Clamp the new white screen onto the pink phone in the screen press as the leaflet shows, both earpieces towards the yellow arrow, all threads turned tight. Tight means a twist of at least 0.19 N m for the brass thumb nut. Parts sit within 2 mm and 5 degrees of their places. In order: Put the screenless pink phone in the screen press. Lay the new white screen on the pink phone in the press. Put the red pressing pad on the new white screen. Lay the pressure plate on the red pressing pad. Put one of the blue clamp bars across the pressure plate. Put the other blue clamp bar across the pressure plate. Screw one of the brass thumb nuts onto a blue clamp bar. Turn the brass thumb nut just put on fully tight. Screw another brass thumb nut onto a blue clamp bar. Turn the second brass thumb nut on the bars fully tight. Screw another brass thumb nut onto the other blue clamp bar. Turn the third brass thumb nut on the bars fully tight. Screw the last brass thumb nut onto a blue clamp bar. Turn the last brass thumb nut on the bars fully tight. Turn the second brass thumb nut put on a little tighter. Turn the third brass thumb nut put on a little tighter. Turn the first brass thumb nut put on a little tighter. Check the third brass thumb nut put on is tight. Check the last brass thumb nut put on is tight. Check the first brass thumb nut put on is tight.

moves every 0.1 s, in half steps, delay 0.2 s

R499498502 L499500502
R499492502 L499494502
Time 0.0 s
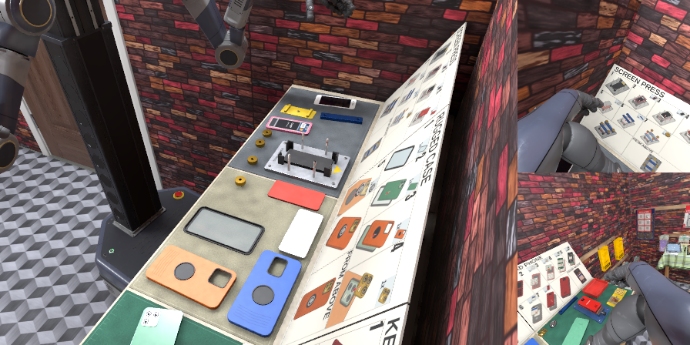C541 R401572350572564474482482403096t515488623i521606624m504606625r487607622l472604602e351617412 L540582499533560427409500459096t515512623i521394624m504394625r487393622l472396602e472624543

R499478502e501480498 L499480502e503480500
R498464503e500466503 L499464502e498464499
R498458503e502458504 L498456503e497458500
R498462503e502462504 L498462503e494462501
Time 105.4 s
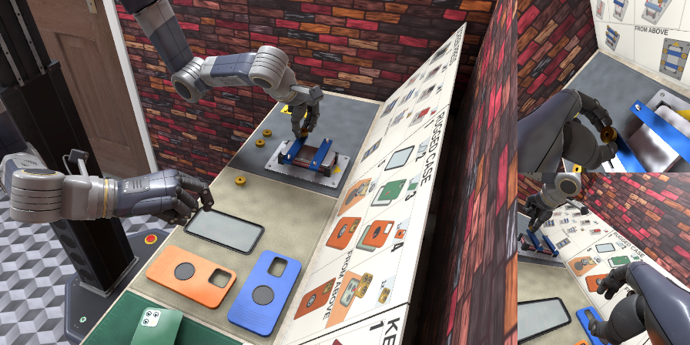C541 R466620366550585515581447525038t515520625i524573625m506573625r490540566l479539559e373623400 L522638452500600500435500424019t515471624i524436625m506438625r490460565l479461559e452617482

L500498503500524500500i498513496m500513494r500500497l501499497
L500498503500566500500t503474490r500500497e459516535
L500500503500596500500t502475491i499512496m500512495r500500497l500500498
L499500502500606500500t502476492i499510497m499510496r500499497l500500498
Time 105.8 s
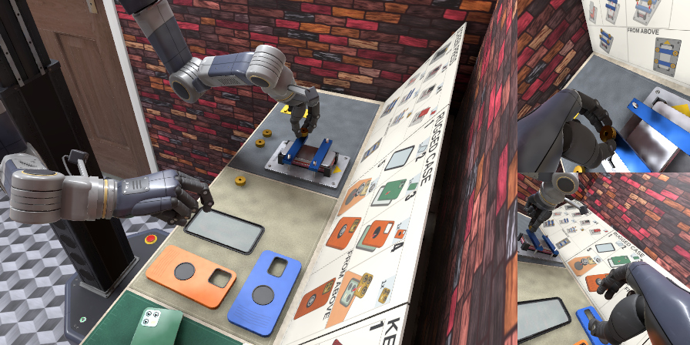C541 R466620366550585516581447525038t515520625i524573625m506573625r490540566l479539559e373623400 L522638452500600500425500434017t515470624i523437625m506438624r490460562l479460555e450618482

L498498499498606499500t501478492i498509497m499509496l500500498
L498500499498606499500t500480494i498508498m500508497r500499498l500499498
L498500499498606499500t500482494r500499498
L498498499498606499500t500483495i499507498m500507498l500499499
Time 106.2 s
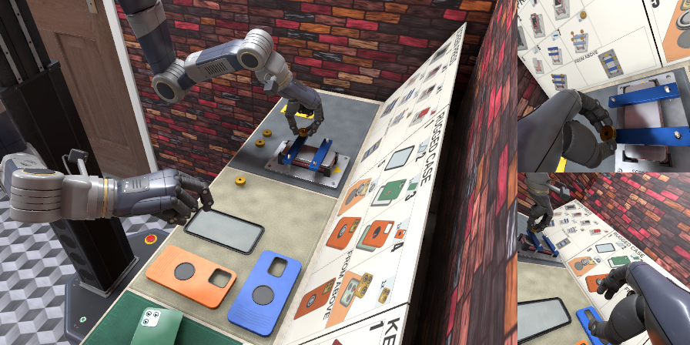C541 R466620366550585515581447525038t515520625i524573625m506573625r490540566l479539559e373623399 L522638452499600500401499516017t516470624i523437625m506438624r490459558l479460553e435622490

L498500499500606500500t500484495r500499499l500499499e544484535
L498500499500606500500t500485495
L497500500498606499500i499506498m500506497r499499499l500499499
L497500500498606499500r499499499
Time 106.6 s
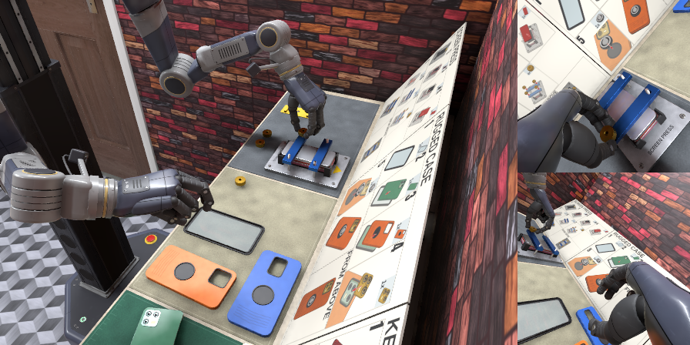C541 R466620367550585515581447525038t515520625i524573625m506573625r490540566l479539559e373622400 L522638452499600501442499582018t516470624i523437625m506438625r490458557l478459551e444619496

L497500500500606500500i499507498m500507497
L496498499500606500500t500483495i499508497m500508497
L496498499499606502500t500482494i499509497m500509496r500499500
L496500499502606501500t500481494
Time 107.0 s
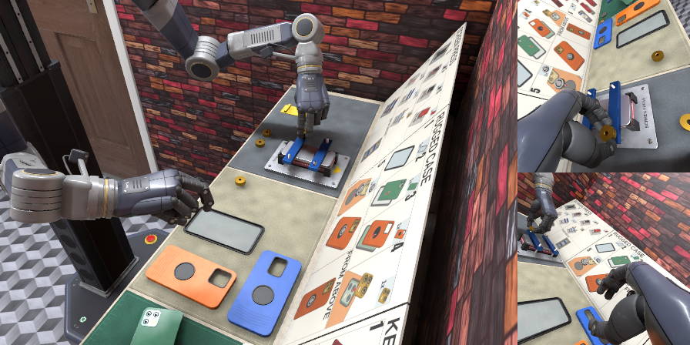C541 R466620366550585515581447525038t515520625i524573625m506573625r490540566l479539559e373622400 L522638452501600500518500598018t516470624i524437625m506438625r490458556l478458551e462609502

L496498499500606500500
L497498500500606500500i498509497
L497498500500582500500
L497498500500538500500
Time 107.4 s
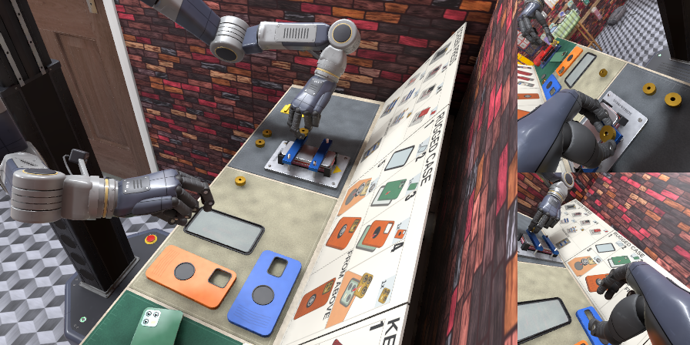C541 R466620366550585515581447525038t515520625i524573625m506573625r490540566l479539559e373622400 L522639452500600500583500555017t515470624i524437625m506438625r490457556l478458551e479595496

L496498502
Lt501480493
hold
L497498500500476500500t501490497i500504499m500505498e492508514
